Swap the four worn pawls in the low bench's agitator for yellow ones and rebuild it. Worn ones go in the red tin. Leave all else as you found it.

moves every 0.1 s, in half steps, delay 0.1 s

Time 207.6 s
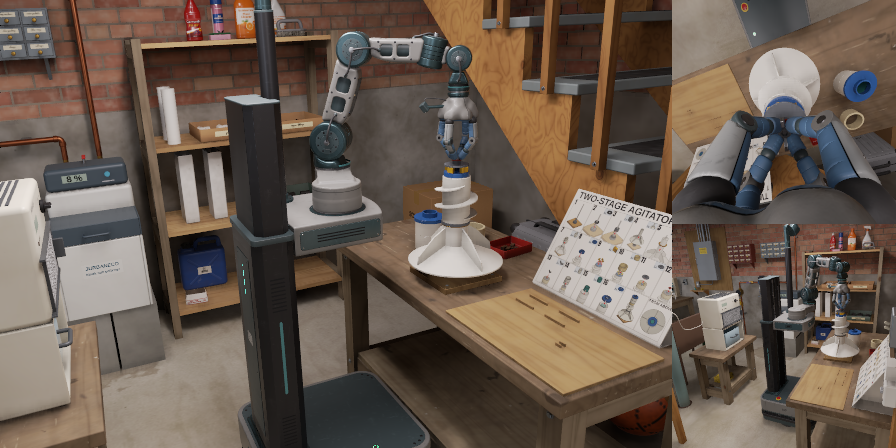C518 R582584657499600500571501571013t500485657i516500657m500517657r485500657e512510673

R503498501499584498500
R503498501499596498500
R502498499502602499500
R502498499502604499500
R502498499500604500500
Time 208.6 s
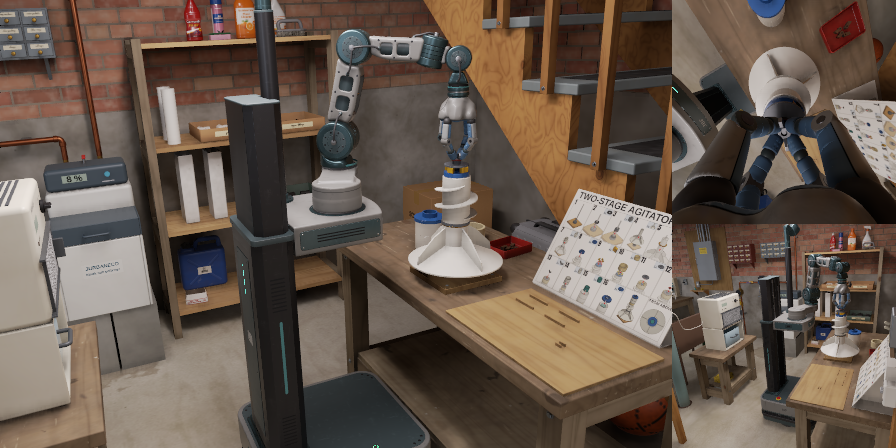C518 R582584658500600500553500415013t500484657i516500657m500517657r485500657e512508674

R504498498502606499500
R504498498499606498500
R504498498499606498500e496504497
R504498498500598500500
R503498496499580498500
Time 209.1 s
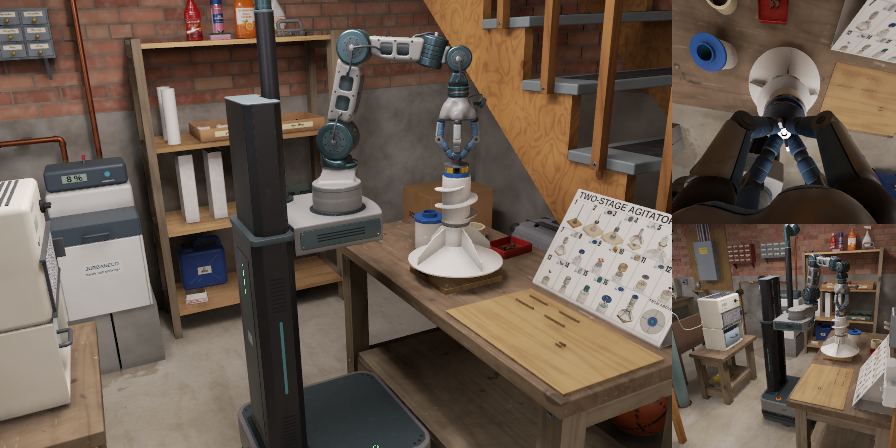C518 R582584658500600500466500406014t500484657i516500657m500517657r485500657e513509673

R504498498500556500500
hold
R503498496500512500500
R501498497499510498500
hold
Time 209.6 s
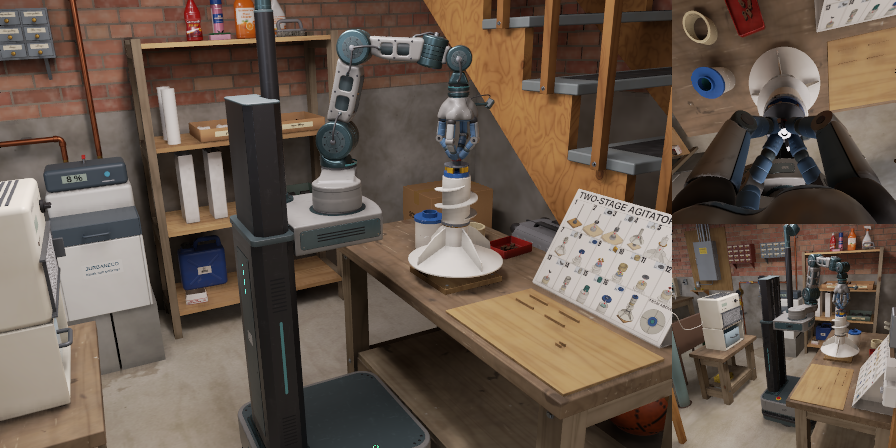C518 R582584658499600500447500415015t500484657i516500657m500518658r485500657e513509673

hold
R503498496500498500500
R503498496500486500500i484500491r518500490
R503498496500490500500t500506496i491500494m500488493r510500493
R503496496t500494500i504500499m500502498r496500498
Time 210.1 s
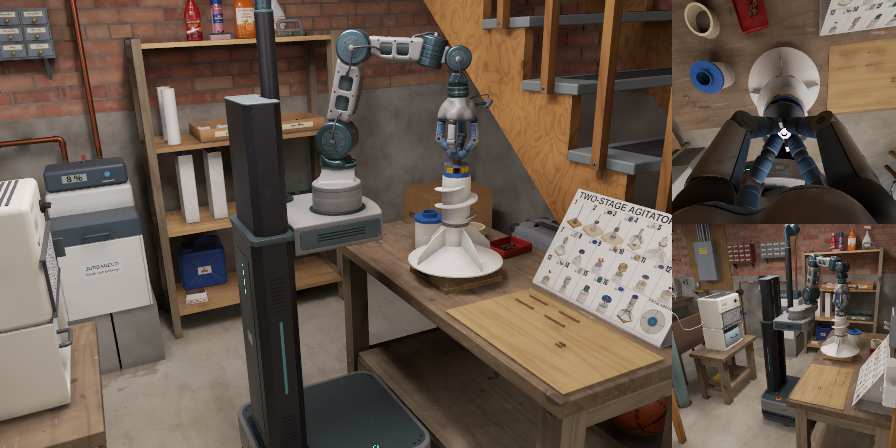C518 R582584658500600500455500411014t500484657i516500657m500517657r485500657e512509673

Rt500486501i514500501m500512500r486500500
R502492499t500485501i515500501m500514501r485500501
R500480500t500488500m500512501r488500501
R497466506t500494500
R486456533t500487500i514500500m500514500r485500500
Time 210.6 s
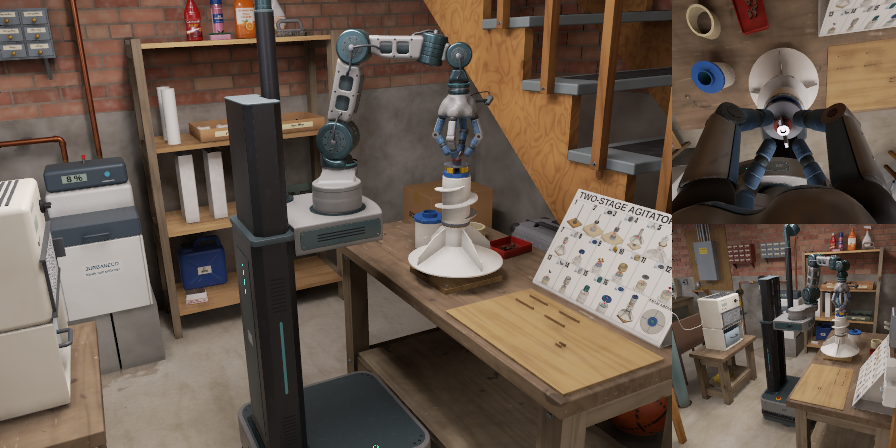C518 R582580658500600500454500411046t500467657i531500657m500532657r469500657e512508674

R477456563t500477500i525500500m500524500r475500500
R479478587500502500500t500469500i533500500m500533500r467500500
R487508598i525500500
R502534599
R512550594
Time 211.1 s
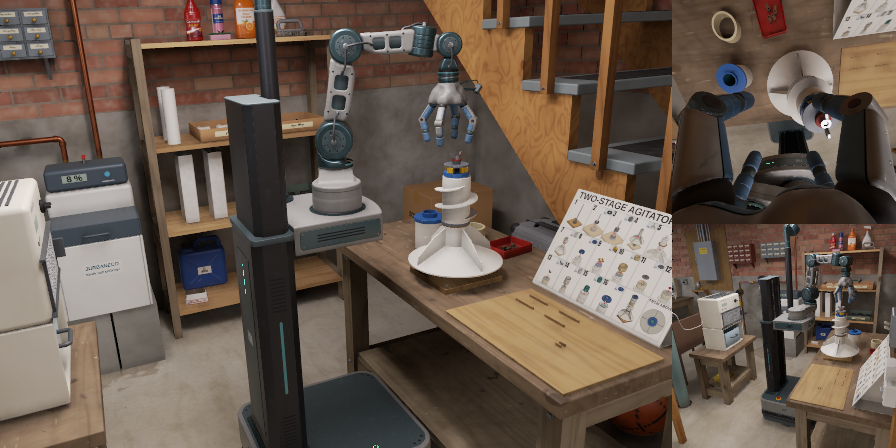C518 R578577680500600499453499412113t500434657i565500658m500565658r435500658e506508677

R524562585
R530568579502502499500
R532572576r499500500
R535574572e552530529
R537578568502500499500e556534531
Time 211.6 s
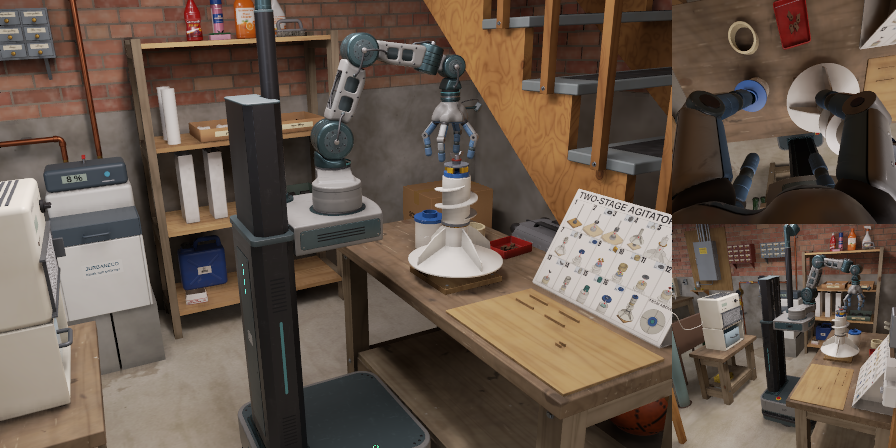C518 R586595702500600499452499412115t500433657i566500658m500567658r433500657e518513684

R539580568e559536534
R542580564e560542535
R542580561
R541582559502502499500
R545584557
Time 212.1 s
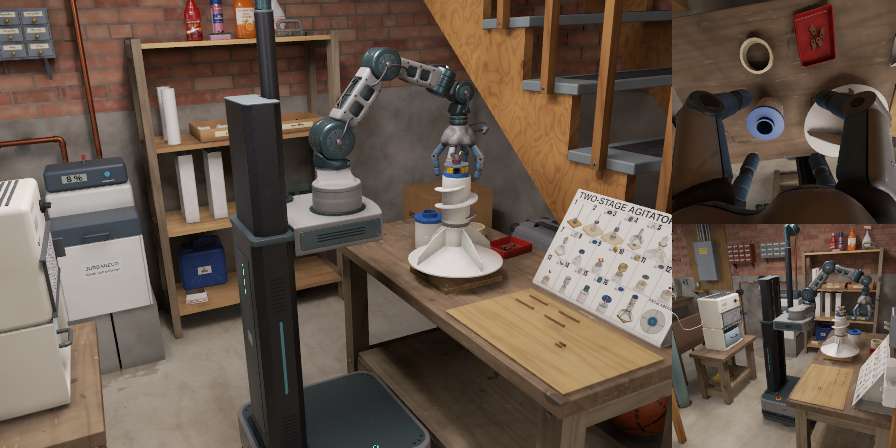C518 R596617719499600499451499413115t500433657i566500658m500567658r433500657e535525694

R547584557
R546584555
R546584555503500496500
R547584552
R545580549
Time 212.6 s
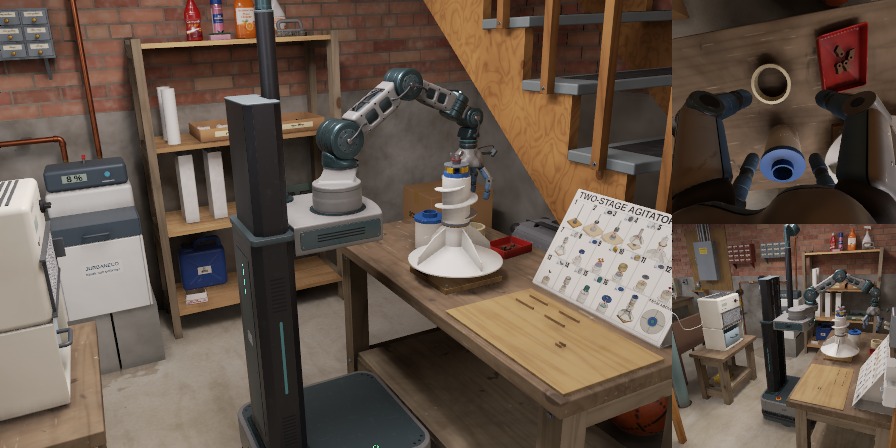C518 R606637733499600499450499413115t500433657i566500658m500567658r433500657e548538702

R540576540502502499500
R528562526
R516548512
R506530503
R502516499
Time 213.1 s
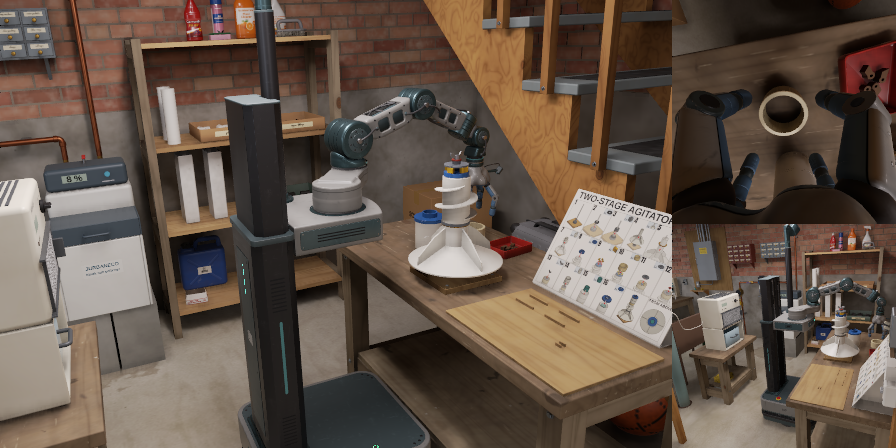C518 R613654741499600499450499414115t500433657i566500658m500567658r433500657e559555709

R502506499
hold
hold
hold
hold
R499518498e498514501
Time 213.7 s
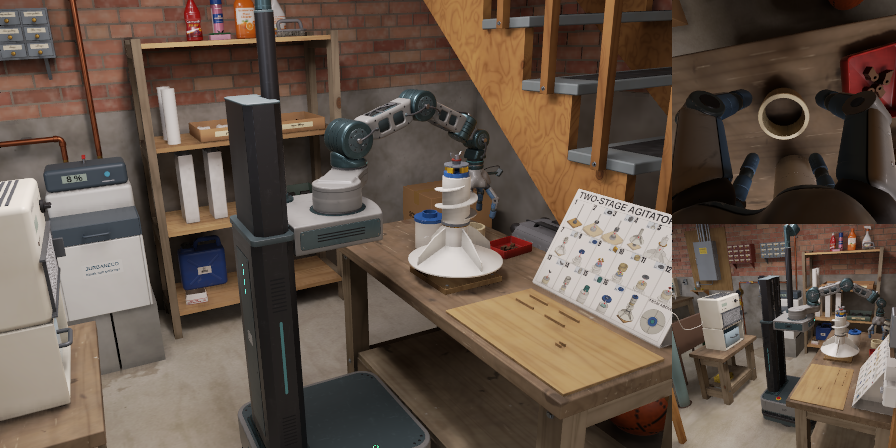C518 R614655741500600500450500414115t500433657i566500658m500567658r433500657e559555708

R499540498e505532504
R500560500
R500568500
R502554499502498499500
R500534500t500506500i494500500m500494500r506500500
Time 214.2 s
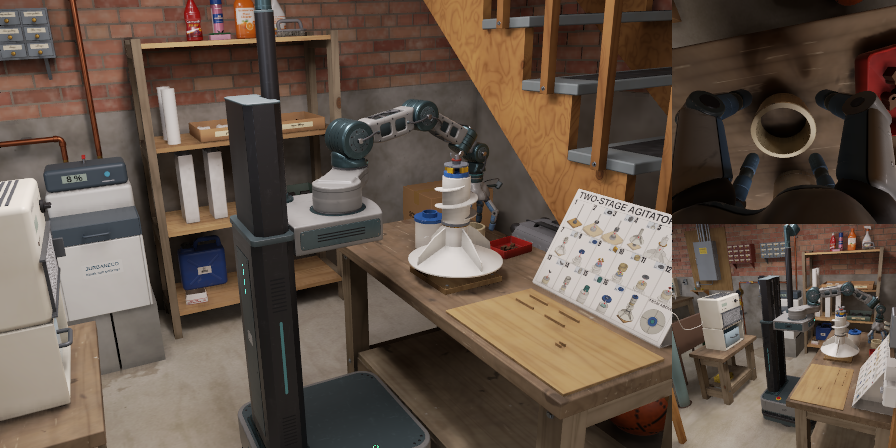C518 R614669741499600500450500413115t500433657i566500658m500567658r433500657e562564709

R500516500t500512500i488500500m500488500r512500500
R500506500t500512500i488500500m500488500r512500500
Rt500512500i488500500m500488500r512500500
Rt500502500i499500500m500498500r502500500
Rt500505499i492500499m500492499r508500499
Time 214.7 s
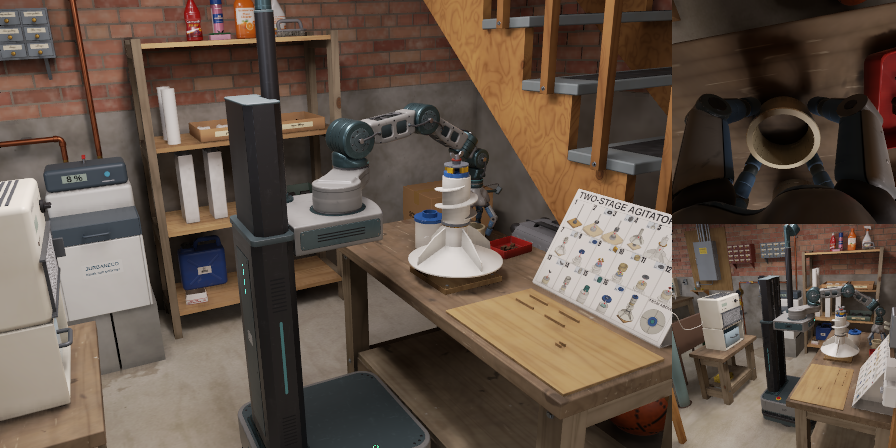C518 R614671741500600500450500413085t500448657i552500657m500553657r448500657e562566709

Rt500512497i481500496m500481496r519500496
Rt500520495i471500492m500470492r530500492
R500498500i472500492
R500486500
R500474500i473500493
R500468500t500517497
R499470498
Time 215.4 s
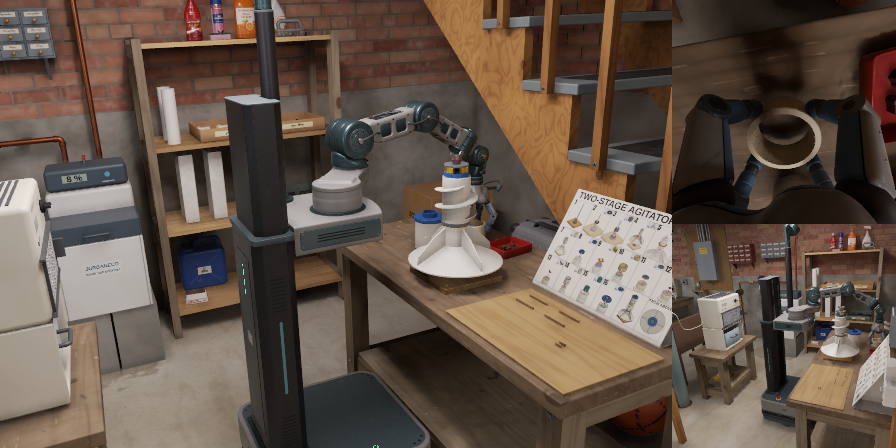C518 R614667741500600501450501413082t500450656i550500657m500551657r449500657e561563709

R500478500
R500488500
R500494500
hold
hold
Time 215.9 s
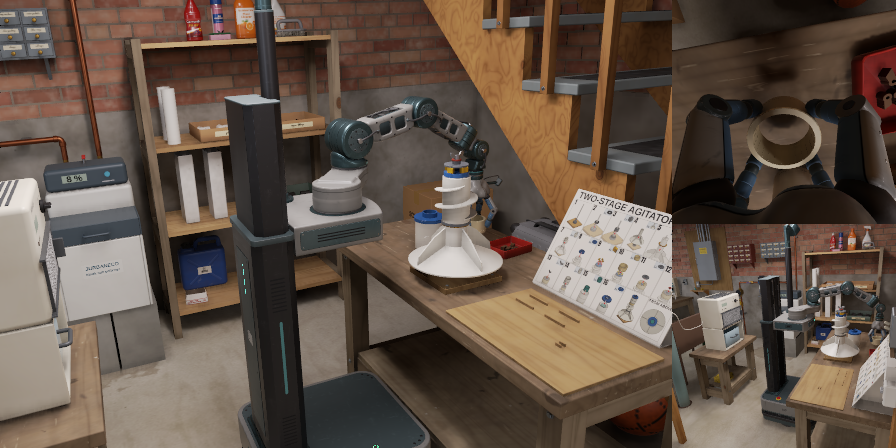C518 R613663741500600500450500413082t500450657i550500657m500551657r449500657e561560709

hold
R499480489
R495458478
R492434464
R487416455
R486406449e462432468
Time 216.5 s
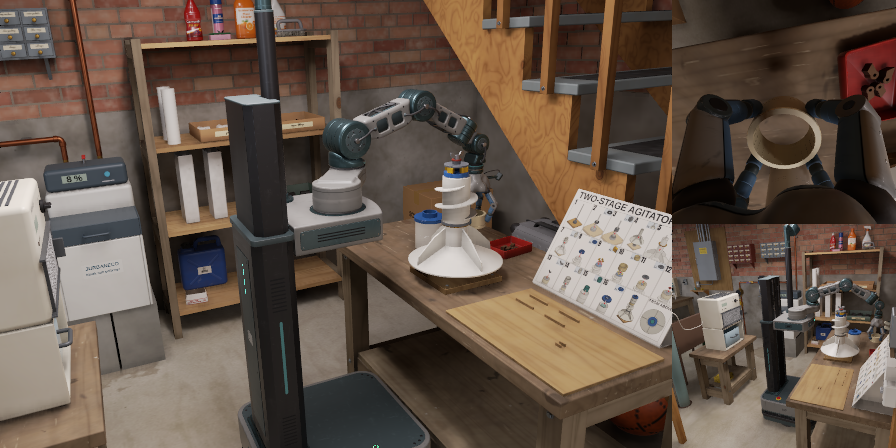C518 R612653735500600501450501413082t500450657i550500657m500551657r449500657e557549704

R484402445
R483402443
R485404442
R485404442
R482404442
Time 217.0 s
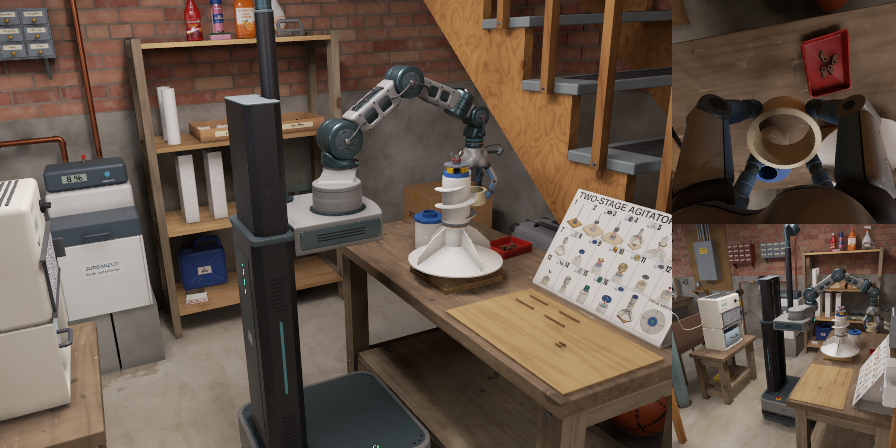C518 R608627720501600501450501413082t500450657i550500657m500551657r449500657e545531695

R481404440
R481406440
R480408438
R479408436
R478410435
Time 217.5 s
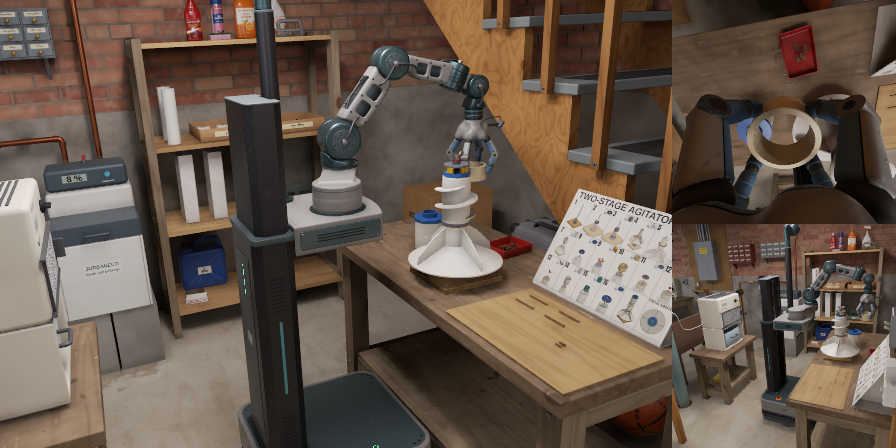C518 R603602704501600501450501413082t500450657i550500657m500551657r449500657e534518685

R477412433
R476414431
R474416428
R470420425
R468426420
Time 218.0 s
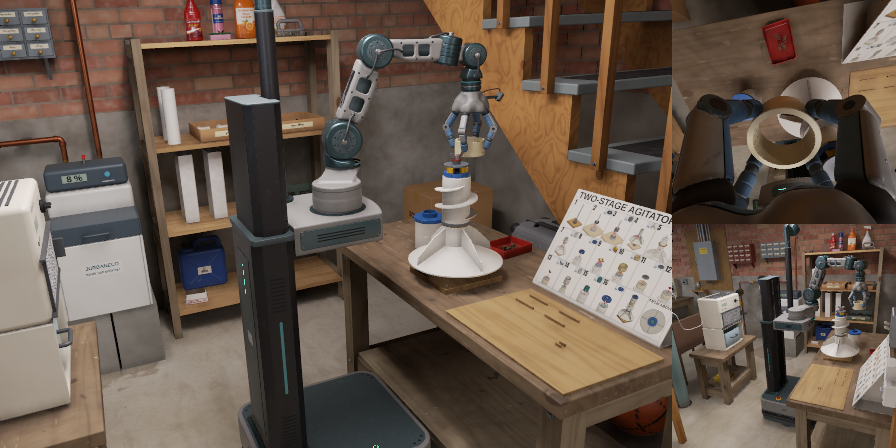C518 R596579686501600501450501413082t500450657i550500657m500551657r449500657e523511678

R463436415
R458448411
R456470410
R455492417
R469516444
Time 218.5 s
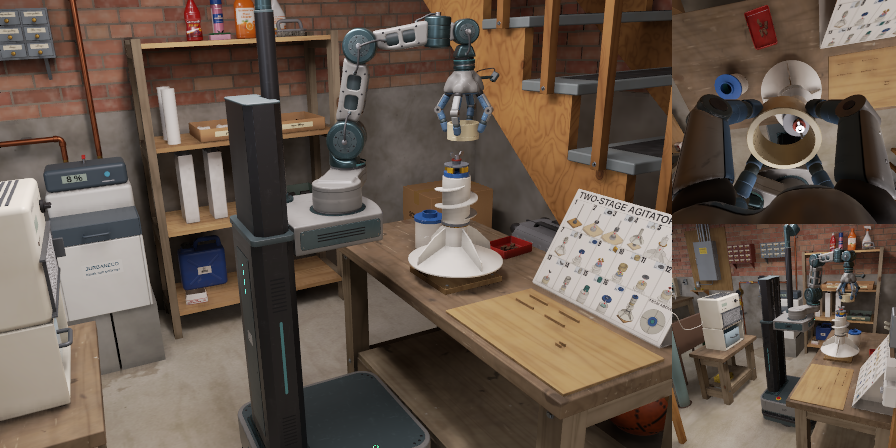C518 R585567663501600501450501413082t500450657i550500657m500551657r449500657e513507674

R485530472
R494526489
R498516496
R500506500
hold
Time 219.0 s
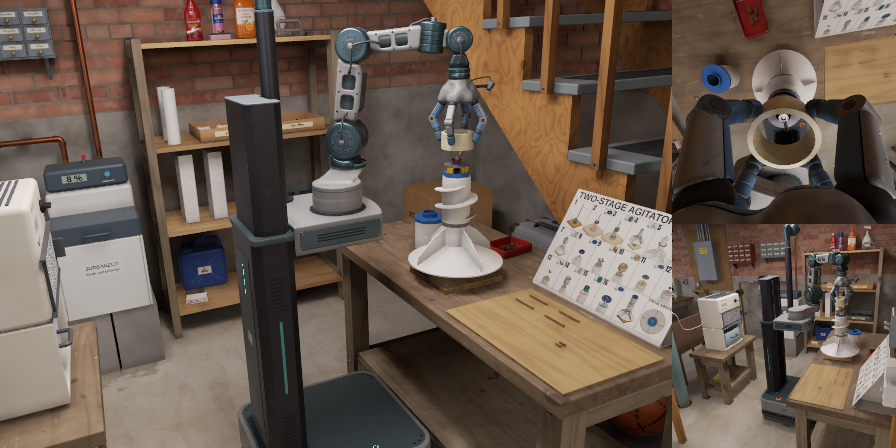C518 R582572657500600501450501413082t500450657i550500657m500551657r449500657e512507674

hold
hold
hold
R500514500
R500528500
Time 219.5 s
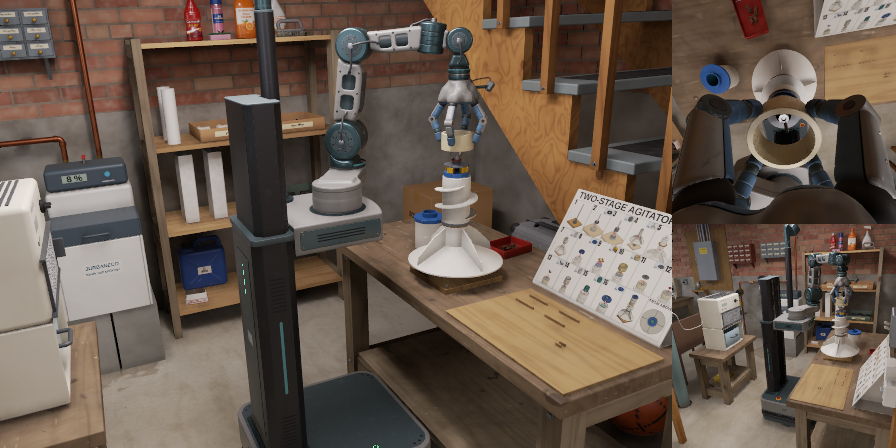C518 R582573658500600500451500413082t500450657i550500657m500551657r449500657e512507674

R499540498
R499544498e502508495
R500548500
R498548501
R502546499
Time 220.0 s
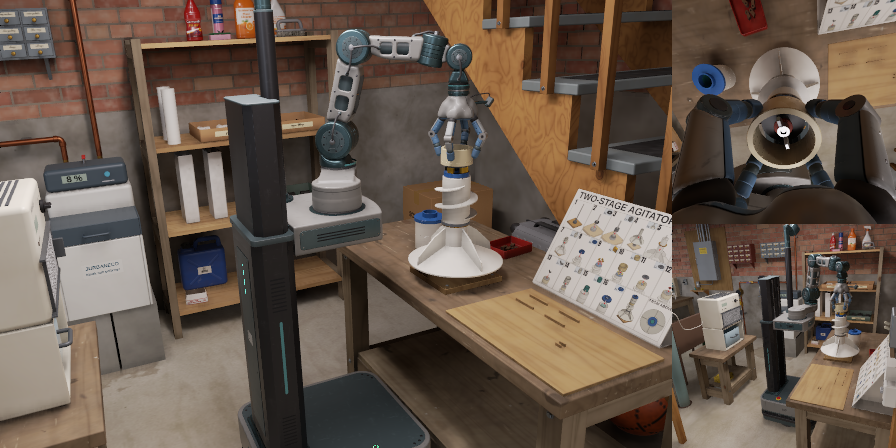C518 R582586658500600501450500413082t500450657i550500657m500551657r449500657e513509673

R500540500
R498528501
R500518500
R502514499
R500514500
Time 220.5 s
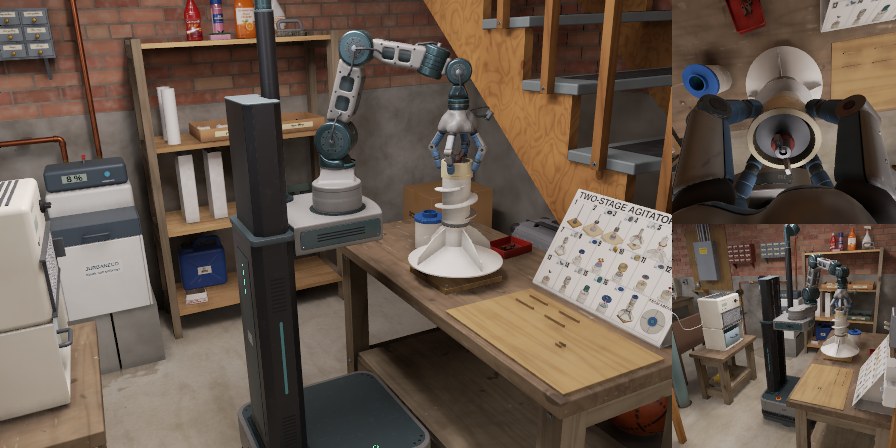C518 R582593657500600500450500413082t500450657i550500657m500551657r449500657e514509673

R500514500
R500512500
hold
hold
R500504500
R500500500t500513497i479500495m499479495r521500495
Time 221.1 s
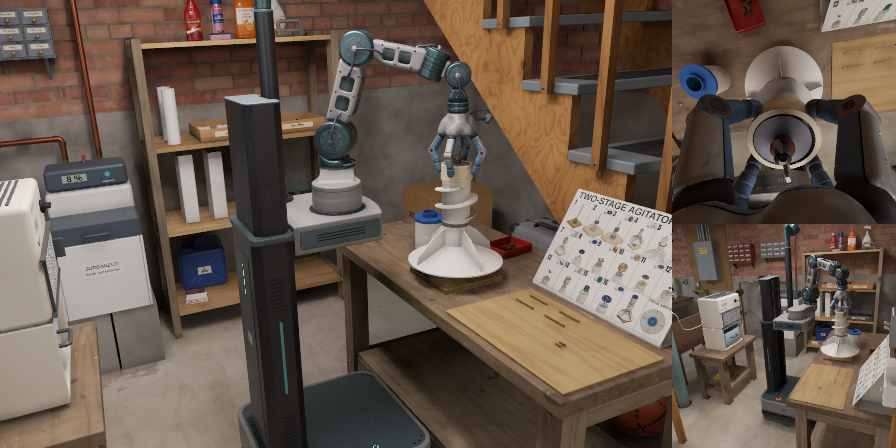C518 R582595657500600500450500413082t500450657i550500657m500551657r449500657e514509673

R500498500t500505499i493500499m500493499r507500499
Rt500499500i501500500m500501500r499500500
Rt500497500i503500500m500503500r497500500
R500494500t500495500i505500500m500505500r495500500
R500480500t500484500i516500500m500516500r484500500
R501460502i514500500m500514500r486500500
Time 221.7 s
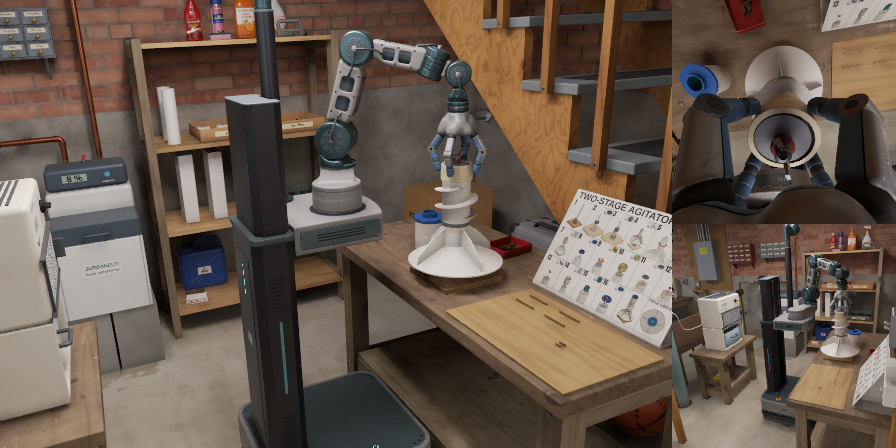C518 R582593658500600500450500413098t500442657i558500657m500558657r442500657e514509673

R499432510t500491500m500509500r491500500
R495416523t500497501i504500500m500503500r496500500
R487422551t500489500i512500500m500512500r488500500
R480444579t500489500
R477482599t500492500m500509500
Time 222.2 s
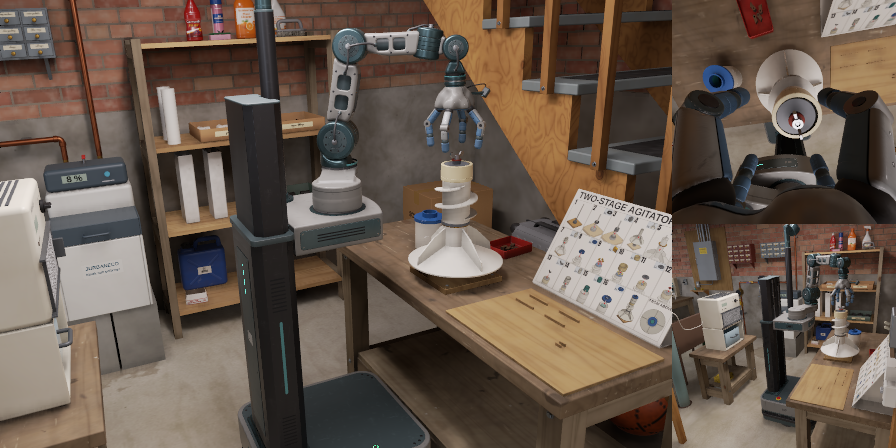C518 R579574668500600500450500413132t500424657i575500657m500575657r425500657e507507676

R479520603
R484550595501498502500
R488568586
R490580578
R492586573502498499500
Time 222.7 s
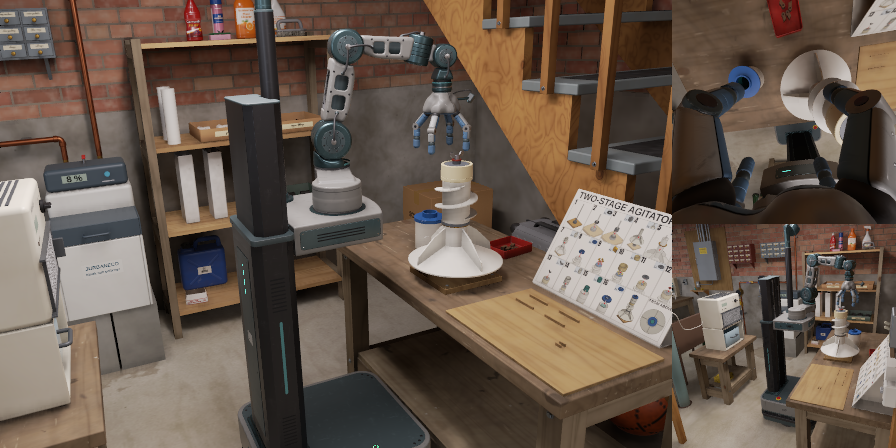C518 R575588693499600500451499413138t500422657i578500657m500578657r422500657e506508679

R492590568
R494592565e524520523
R494594560e526528527
R495596557501498497500
R497598557
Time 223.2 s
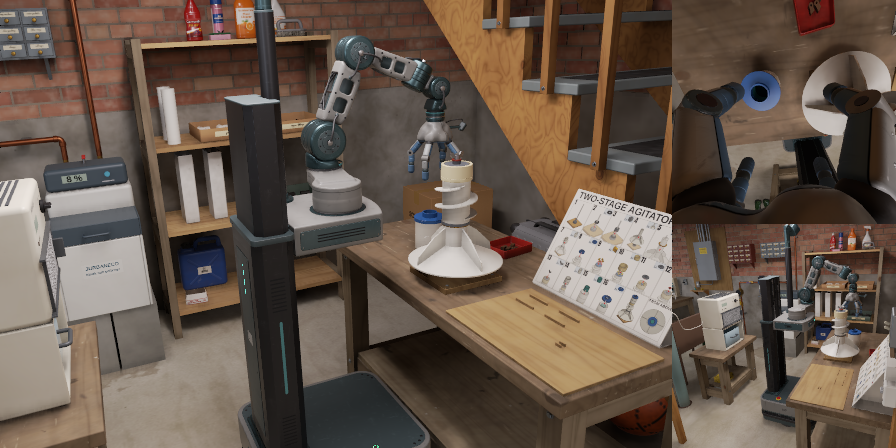C518 R573610709499600500452499412138t500422657i578500657m500578657r422500657e512513685

R498598556
R497596549
R498588542
R499572528
R500554513
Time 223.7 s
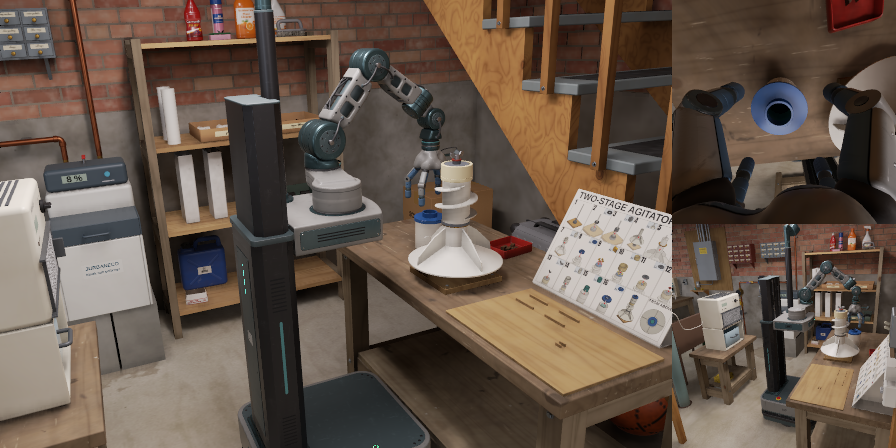C518 R572636722500600499452499412138t500422657i578500657m500578657r422500657e524524697

R500532504
R500516500
R502508499
hold
hold
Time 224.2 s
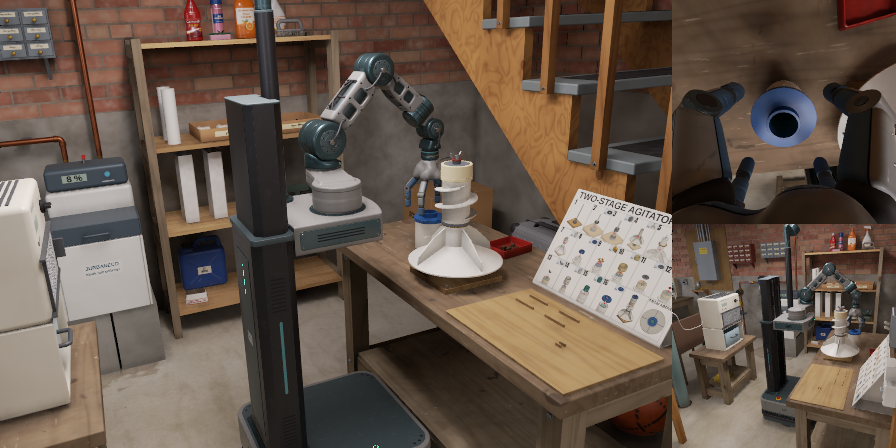C518 R572641723500600500452500412138t500422657i578500657m500578657r422500657e526526698

hold
hold
R500514500
R502532499
R503554501
R503568501
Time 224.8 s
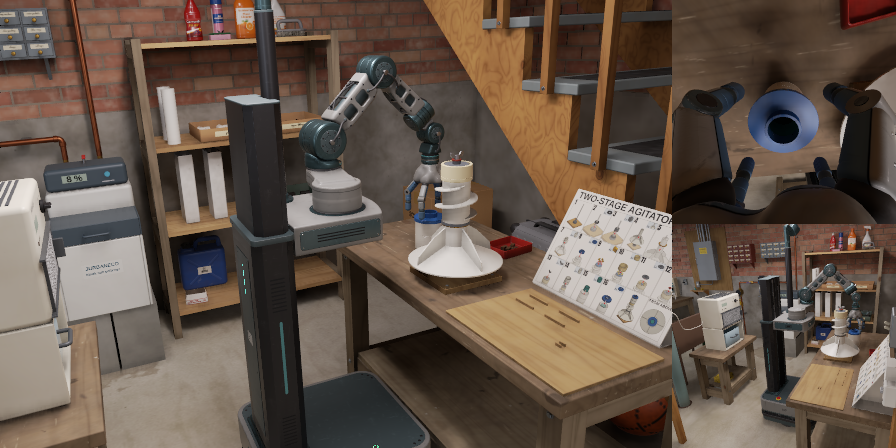C518 R573648723500600500452500412138t500422657i578500657m500578657r422500657e530529700

R500570500500498500500e526546515
R499564498
R497546499
R500528500t500506500i493500500m500494500r507500500
R500514500t500512500i487500500m500488500r513500500
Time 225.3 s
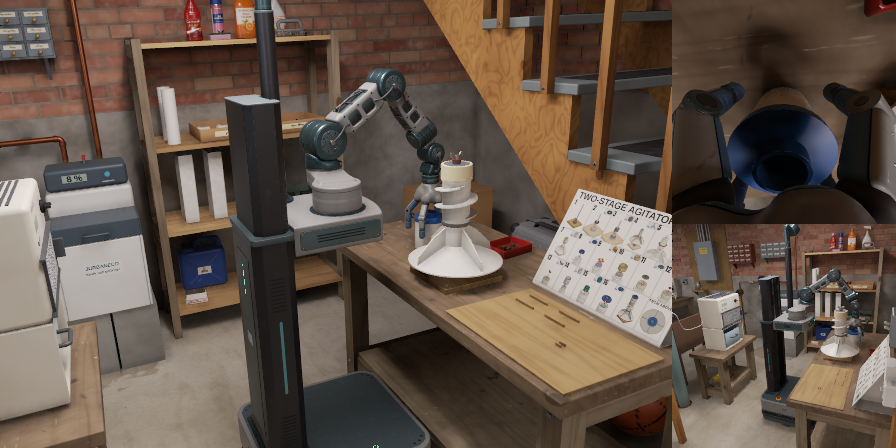C518 R573662723500600500453500412136t500423657i577500657m500577657r423500657e535539703

Rt500512500i487500500m500488500r513500500
R500502500t500512500i488500500m500488500r513500500
Rt500512500i488500500m500488500r513500500
R500500500t500512500i488500500m500488500r513500500
Rt500505500i495500500m500490500r505500500
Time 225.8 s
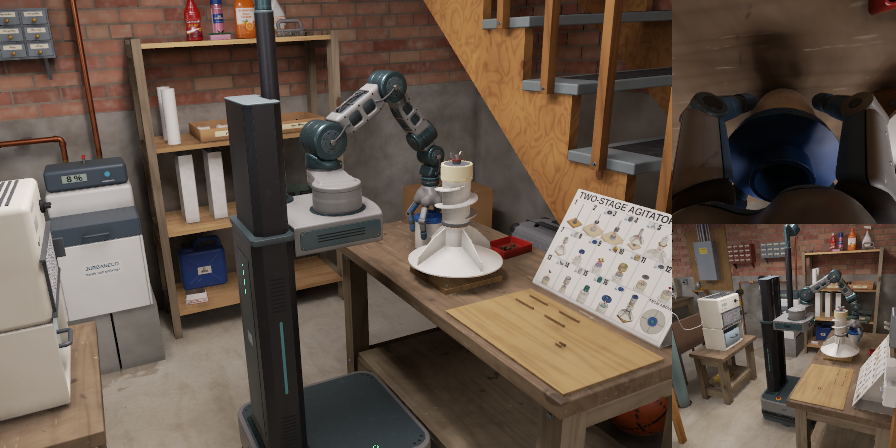C518 R573663723500600500453500412097t500443657i557500657m500559657r442500657e536539703

Rt500499500i499500500m500495500r499500500
R500496500t500508499i488500499m500489499r512500499
R500486500t500517497i476500496m500477496r525500496
R500474500t500524495i466500492m500467492r535500492
R500468500
R500468500t500522496
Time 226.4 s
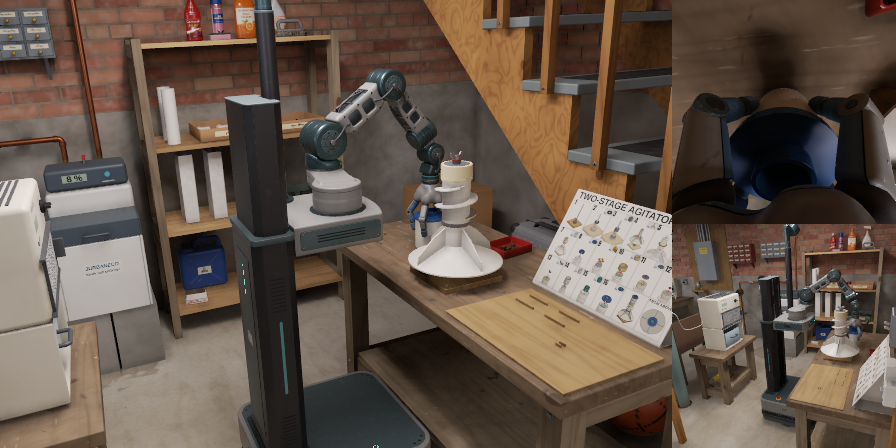C518 R573659723500600500453500412092t500445657i555500657m500556657r444500657e534536702

R500476500
R502486499
R502492499
hold
hold
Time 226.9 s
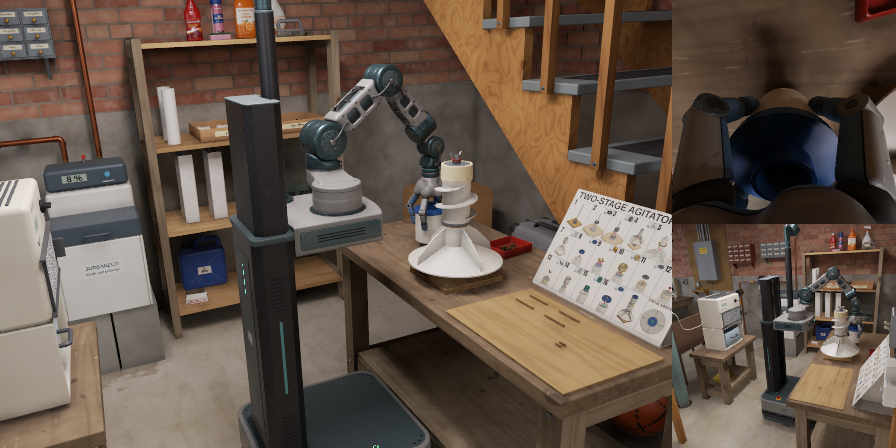C518 R573655723500600500453500412092t500445657i555500657m500556657r444500657e533534701

hold
R501478493
R501454486
R504426477
R505406472
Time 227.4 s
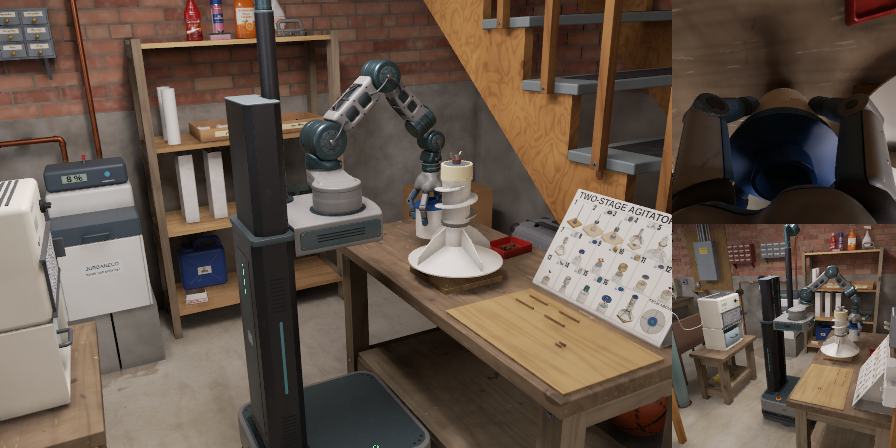C518 R573646720500600500453500412092t500445657i555500657m500556657r444500657e529528698

R505394468
R504390466
R506390465
R507392462
R508392459
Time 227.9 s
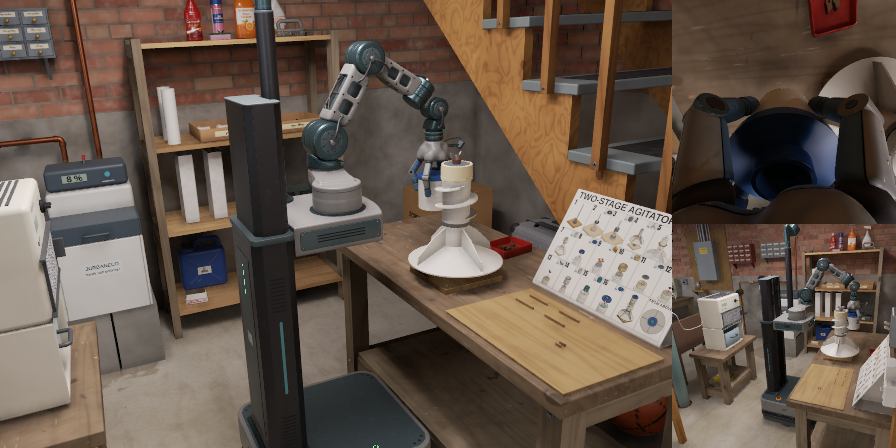C518 R574618711501600500453501412092t500445657i555500657m500556657r444500657e517515688

R507392458
R507394455
R507394455
R508396452
R510398447
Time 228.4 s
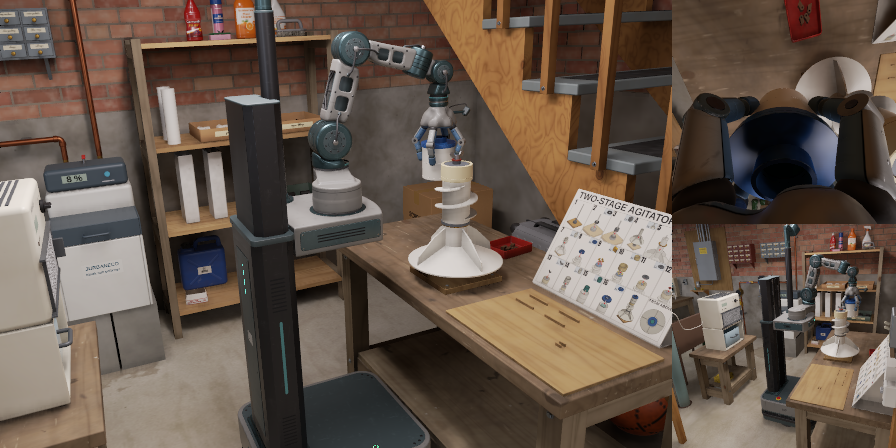C518 R576590699501600500453501412092t500445657i555500657m500556657r444500657e508509681

R510400442
R510402440
R511406432
R512414425
R514428413
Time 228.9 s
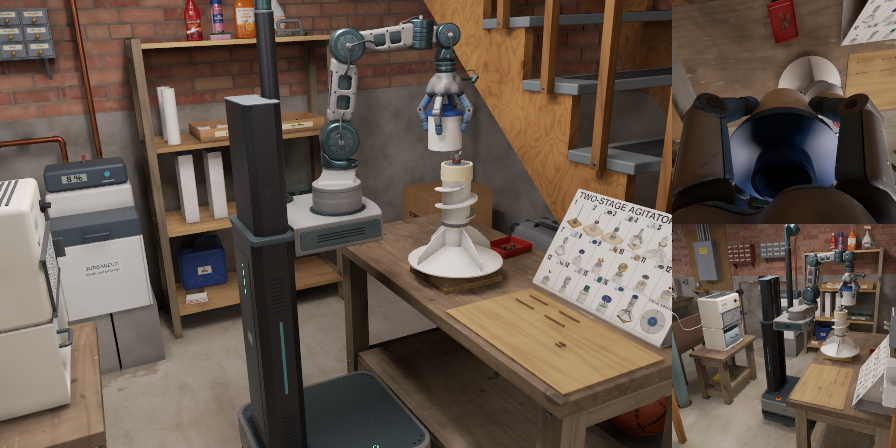C518 R579564682501600500453500412092t500445657i555500657m500556657r444500657e507507677

R514444404
R514472401
R515500406
R510524435i467499491m499468492r533499491
R505534468t500521496i467499491m499468492r533499491
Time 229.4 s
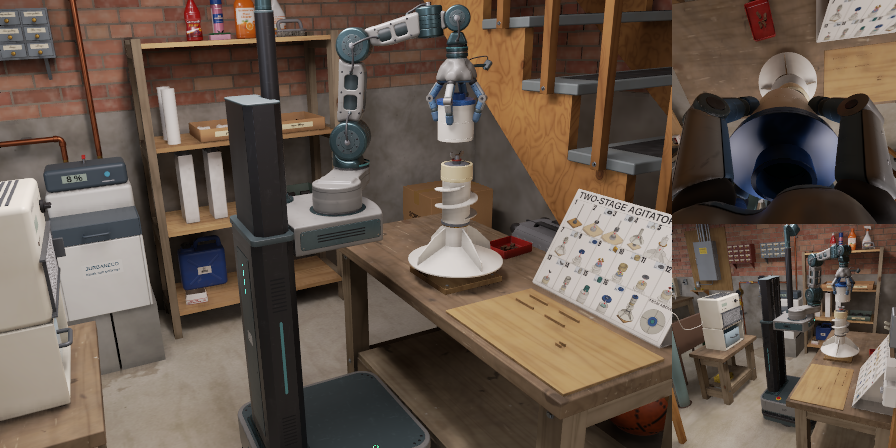C518 R582560659500600500453500412092t500445657i555500657m500556657r444500657e512507674

R501528490i467499491m499468492r533499491
R500516496i467499492m499468493r533499492
R501506497i467499492m499468493r533499492
Ri467499492m499468493r533499492
Ri467498491m499468492r533498491e505506502
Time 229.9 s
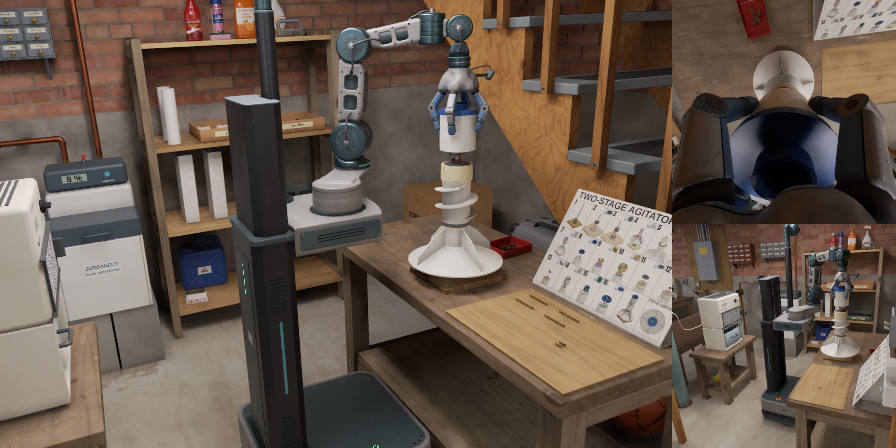C518 R582564658500600500453500412092t500445657i555500657m500556657r444500657e512507674

Ri467498491m499468492r533498491e505506502
Ri467498492m499468493r533498492
Ri467498492m499468493r533498492
Ri467498491m499468492r533498491
Ri467498491m499468492r533498491
R500500500i467498491m499468492r533498491
R500514500i467498491m499468492r533498491
R500528500i467498491m499468492r533498491
